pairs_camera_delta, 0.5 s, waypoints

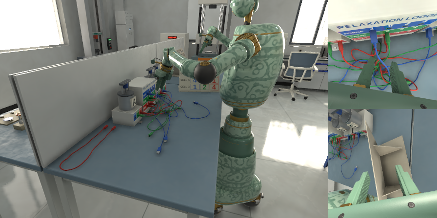R 331 -518 1657, -51 86 -9, 0 10 99, 50. L -26 -128 1119, -29 77 57, 62 -30 72, 30. Base. Camera 499, 1 -92 -40

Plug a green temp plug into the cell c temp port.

R: position x=+0 y=+0 z=+0 | L: position x=+50 y=+13 z=-2 rotation rx=-4.1 ry=+29.7 rz=+10.0 | base forward=+0 left=+0 turn_left=+0.0
